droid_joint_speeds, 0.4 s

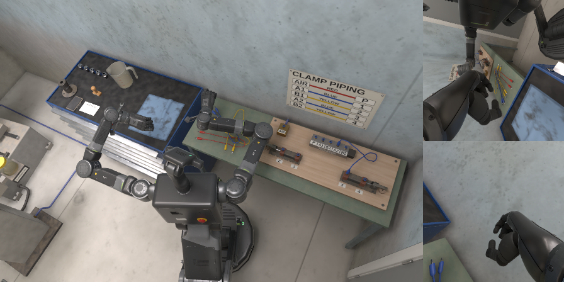R joints 91 26 -77 111 12 -93 65, 595 -65 202, 64 -20 -74, 77 12 63, 8, tips 18 31 106, 18 63 107, 6 43 74, -10 40 66, -21 39 60. L joints 101 74 -71 103 138 -80 -101, 423 259 218, 50 -35 -79, 57 82 -1, 11, tips 17 -29 106, 18 -65 107, 6 -44 74, -10 -40 66, -22 -40 59. Torso joints 234. Base. Camera -404 -359 1594, 45 17 -87, 6 -98 -16

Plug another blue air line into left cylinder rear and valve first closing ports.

[0.00, 0.00, 0.00, 0.00, 0.00, 0.00, 0.00, 0.92, 0.000, 0.000, 0.000, 0.000, 0.000, 0.000, 0.000, 0.000, 0.000, 0.000, 0.000, 0.000, 0.000, 0.000, 0.000, 0.00, 0.00, 0.00, 0.00, 0.00, 0.00, 0.00, 0.89, 0.000, 0.000, 0.000, 0.000, 0.000, 0.000, 0.000, 0.000, 0.000, 0.000, 0.000, 0.000, 0.000, 0.000, 0.000, 0.000, -0.002, 0.005, 0.080]
